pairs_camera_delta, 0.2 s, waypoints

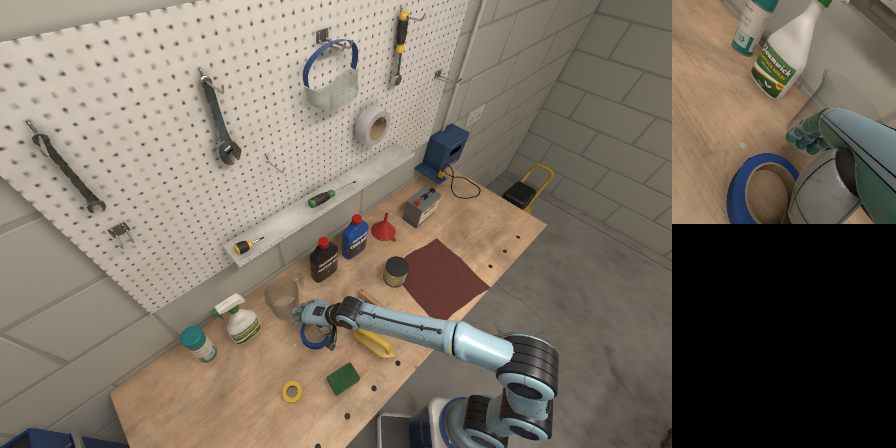R -76 373 1096, -1 63 77, -90 -34 26, 114, tips 18 -20 143, 25 131 144, 4 131 145, -15 132 141, -33 130 118. Camera 1140, 1 -64 -77

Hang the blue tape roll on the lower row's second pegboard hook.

position x=+0 y=+20 z=+24 rotation rx=+0.0 ry=+0.0 rz=+0.1 thumb thumb_x=+0 thumb_y=+1 thumb_z=+0 index index_x=+0 index_y=+0 index_z=+0 middle middle_x=+0 middle_y=+0 middle_z=+0 ring ring_x=+0 ring_y=+0 ring_z=+0
